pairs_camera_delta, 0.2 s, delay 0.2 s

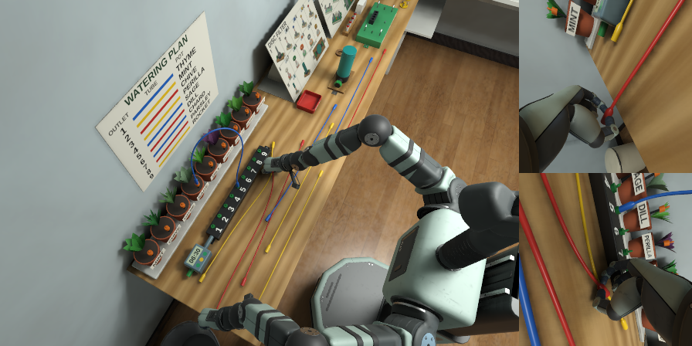R 50 -11 1317, 4 17 99, -99 -10 6, 1, tips 15 28 90, 20 46 92, 6 37 56, -8 33 50. L -157 484 1040, -11 73 67, 94 29 -16, 2, tips 15 -28 90, 15 -48 91, 5 -37 53, -8 -36 48. Base. Camera 1151, -1 -48 -88

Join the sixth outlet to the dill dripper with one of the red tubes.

R: position x=+4 y=-12 z=-9 rotation rx=-0.1 ry=+0.4 rz=+0.3 grip=-1 thumb thumb_x=+1 thumb_y=+10 thumb_z=-4 index index_x=-3 index_y=-9 index_z=-5 middle middle_x=+0 middle_y=+0 middle_z=-3 ring ring_x=+0 ring_y=+1 ring_z=-2 | L: position x=+1 y=-10 z=+4 grip=-2 thumb thumb_x=+0 thumb_y=-3 thumb_z=-1 index index_x=+1 index_y=+4 index_z=-2 middle middle_x=+0 middle_y=+0 middle_z=+0 ring ring_x=+0 ring_y=+1 ring_z=+0 | base forward=+0 left=+0 turn_left=+0.0
